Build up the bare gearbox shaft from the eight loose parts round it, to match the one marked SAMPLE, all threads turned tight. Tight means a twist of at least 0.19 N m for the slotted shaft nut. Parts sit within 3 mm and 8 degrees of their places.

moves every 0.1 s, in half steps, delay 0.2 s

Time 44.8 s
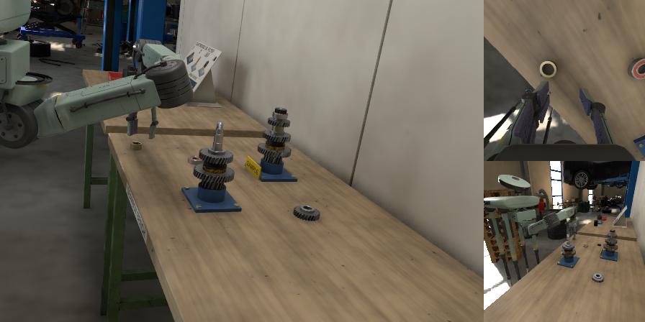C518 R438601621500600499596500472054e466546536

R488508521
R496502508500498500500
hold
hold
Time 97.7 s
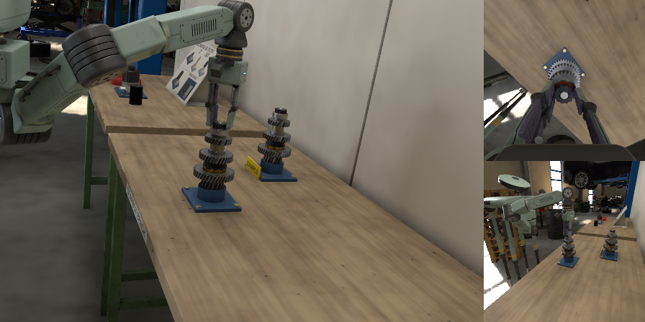C518 R498565544500600500595500469037e438529481

R500500500500388500500
R500500500500384500500
R500500500500380500500e530548497
R500500500500380500500
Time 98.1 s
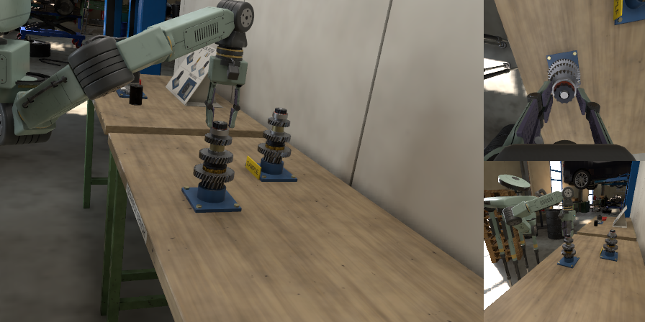C518 R498565544500600500596500529043e441534480

R501502502500382500500e514522502
R500500500500382500500e506508501
R500500500500380500500e500498500
R500500500500382500500e502504499
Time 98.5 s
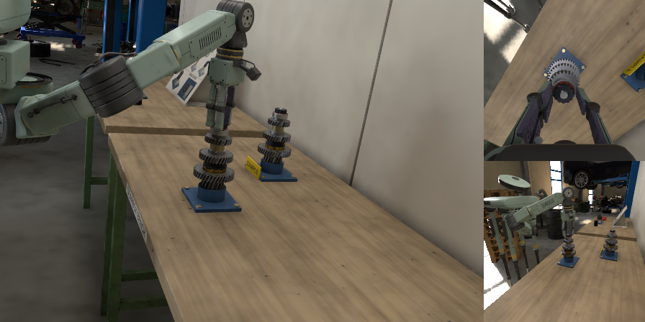C518 R498565544500600500541500591043e446541480

R500502500500382500500e494494499
R498500501500380500500
R500498500500380500500e497498500
R500500500502382499500e499498498
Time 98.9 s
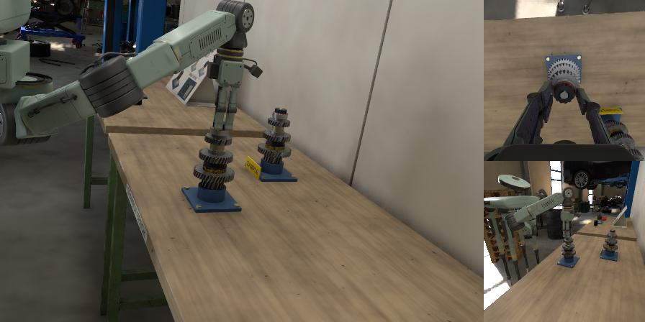C518 R498565544500600500459500591043e446541480

R500500500500382500500e493492498
R500500500500384500500e503504500
R500500500500384500500e500500500
R500500500502380499500e502504499
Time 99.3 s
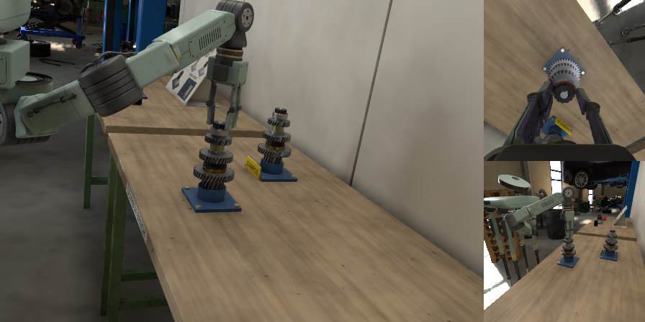C518 R498565544500600500408500539043e446541480

R500500500500382500500e499500498
R500500500500380500500e497496500
R500500500500380500500e498496501
R500500500500382500500e500502500
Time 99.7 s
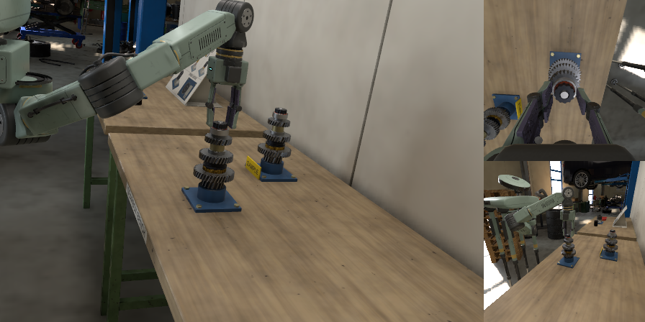C518 R498565544500600500414500449043e446542480

R500500500500382500500e503504500
R500500500500384500500e500500500
R500500500500406500500e496496498
R500500500500430500479
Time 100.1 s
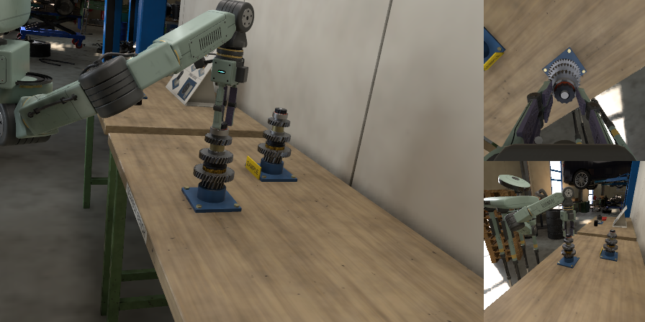C518 R498565544500600500480500402043e446542480

R500500500500464500500
R500500500500496500500
R500500500500548500500
R500500500500594500500
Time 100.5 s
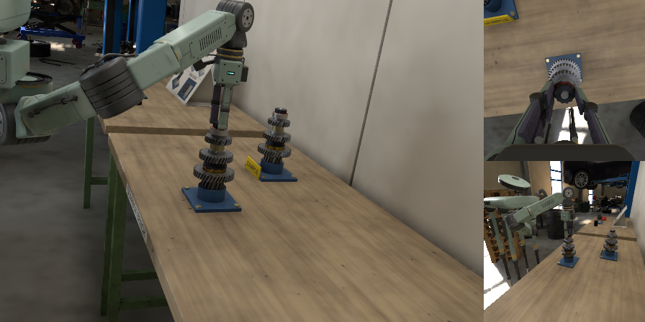C518 R498565544500600500522500402037e446542480

R500500500500618500500e470456500
R501500502500624500500
R501500502500622500500e482474503
R501500502500622500500e494492502
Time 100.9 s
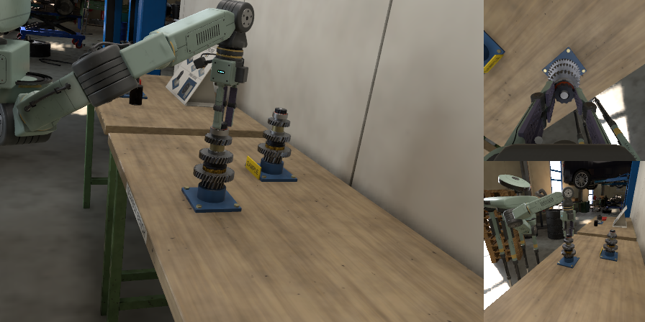C518 R498565544500600500458500409035e443537480

R501500502500624500500e500500500
R501500502500624500500e503502500
R501500502500626500500e498496501
R501500502500622500500e501500502
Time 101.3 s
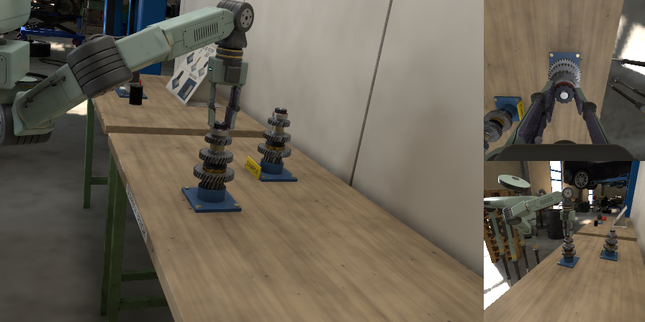C518 R498565544500600500403500474034e440533480

R501500502500622500500e503502500
R501500502500622500500e501500502
R501500502500624500500e503502500
R500500500500624500500e503502500
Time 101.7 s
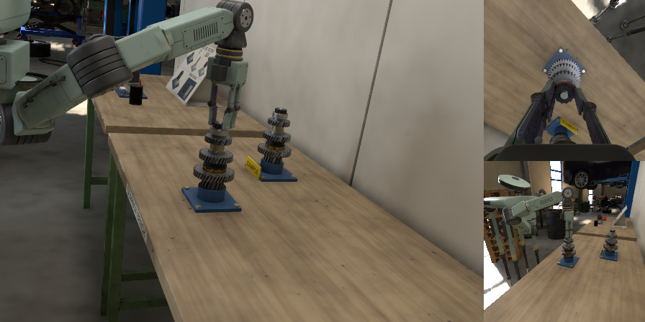C518 R498565544500600500412500548034e440533480

R500500500501624502500e503502500
R500500500501624502500e501502502
R500500500500622500500e498496501
R500500500500622500500e500500500
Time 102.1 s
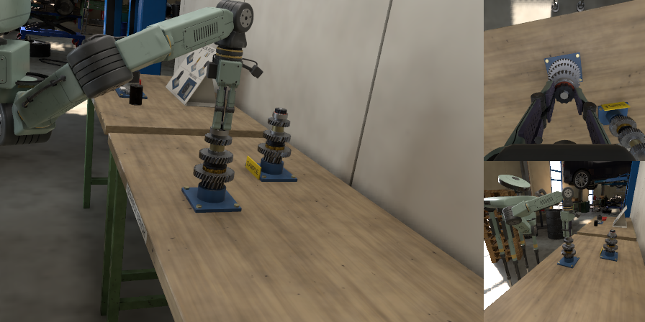C518 R498565544500600500492500600034e440533480

R500500500500622500500e503502500
R500500500500624500500e500500500
R500500500500624500500e500500500
R496500505501626502500e496494501
